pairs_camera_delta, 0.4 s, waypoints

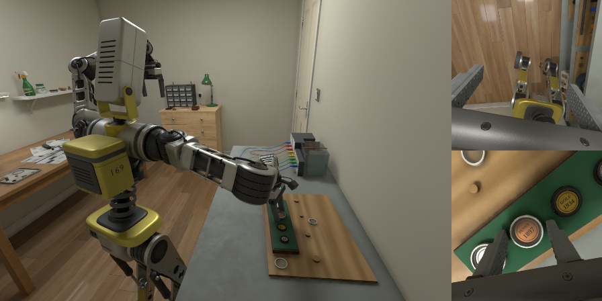R 206 239 822, 25 93 26, -51 36 -78, 52. L -359 -279 1061, 4 92 39, 88 15 -44, 110. Base. Camera 591, -4 -92 -39

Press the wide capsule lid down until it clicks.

R: position x=+2 y=-9 z=-5 rotation rx=+5.9 ry=-4.1 rz=+9.1 | L: position x=+0 y=+0 z=+0 | base forward=+0 left=+0 turn_left=+0.0
